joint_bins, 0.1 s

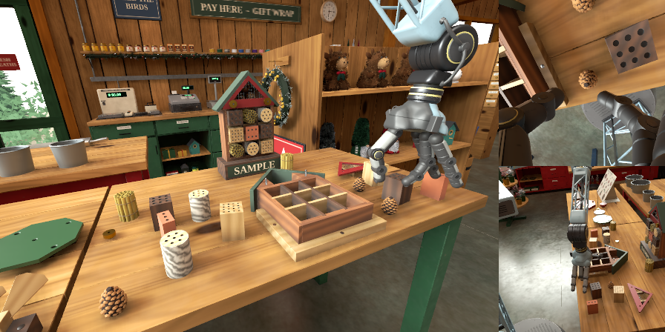R joints -10 83 -38 128 124 55 8, 425 -178 102, 12 12 -99, -72 -67 -17, 45, tips 0 -36 176, 30 121 160, 0 32 178, -30 124 158. Torso joints 861. Base. Camera 317 434 325, 66 -67 -33, -72 -69 -5

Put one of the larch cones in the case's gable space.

129 133 131 124 134 128 133 80 128 128 128 128 128 128 128 128 128 128 128 128 129 128 128 128
